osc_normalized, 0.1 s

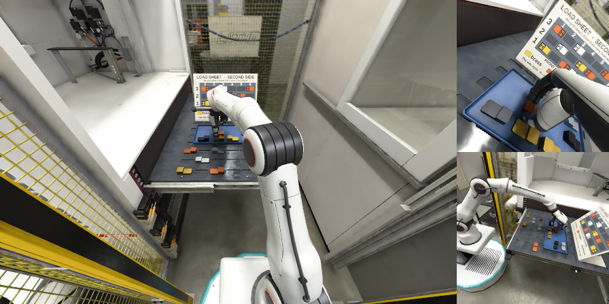R 790 234 46, 2 0 -100, 100 9 2, 34, tips 21 38 177, 34 94 178, 9 94 177, -14 57 94, -30 55 84. Base. Head 0 42. Camera 26 157 562, 74 0 -67, 0 -100 0

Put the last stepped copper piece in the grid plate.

[0.000, 0.001, -0.005, 0.000, 0.000, 0.000, 0.52, 0.000, 0.016, 0.000, 0.000, -0.009, 0.000, 0.000, -0.009, 0.000, 0.000, 0.000, 0.000, 0.000, 0.000, 0.000, 0.000, 0.000, 0.000, 0.000, 0.000]
